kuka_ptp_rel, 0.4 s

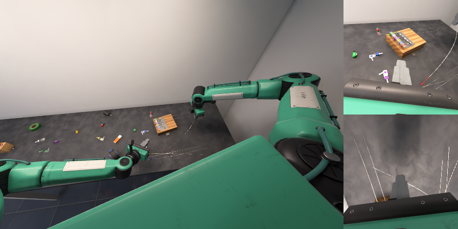R joints 76 63 -102 110 72 -73 -32, 499 -358 130, -1 -7 -100, -99 12 0, 0. L joints 64 33 -119 119 155 53 98, 460 -7 114, 65 -60 -47, -68 -73 0, 0. Torso joints 809. Base. Head -22 51. Camera 126 -30 754, 57 -23 -78, -38 -93 0

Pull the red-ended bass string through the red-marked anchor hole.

R: PTP_REL {A1 -3.56, A2 3.03, A3 -3.59, A4 -1.48, A5 -3.58, A6 6.68, A7 -4.08}
L: PTP_REL {A1 -0.02, A2 -0.01, A3 0.01, A4 -0.10, A5 -0.02, A6 -0.09, A7 0.05}
